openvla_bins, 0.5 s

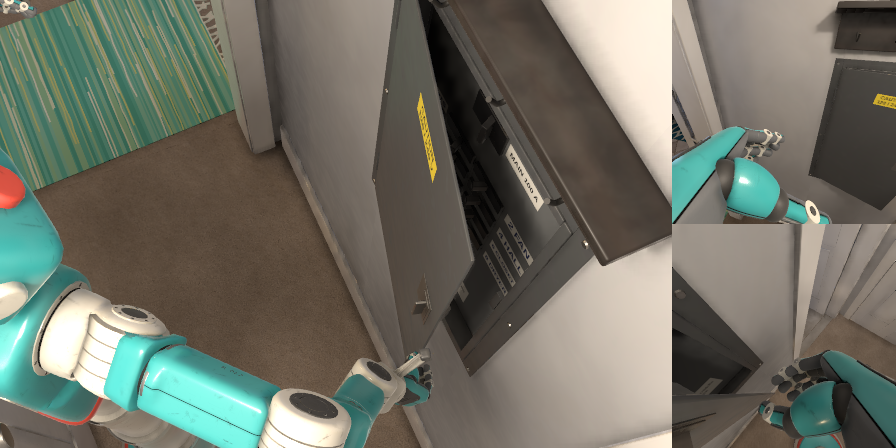R 117 196 1107, 22 -47 85, 52 80 31, 15, tips 10 18 82, 14 43 83, 3 44 82, -8 43 80, -18 45 72. L -368 -213 887, 70 58 42, -47 81 -34, 63, tips 10 8 81, 14 -69 82, 3 -70 83, -8 -70 80, -19 -69 68. Camera 2363, 1 -35 -94

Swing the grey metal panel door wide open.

168 112 144 169 102 74 61 128 128 128 128 128 128 128 128 128 128 128 128 128 128 128 129 128 128 128 128 128 255 128 128 128 128 128 128 128 128 128 128 128 128 128 128 128
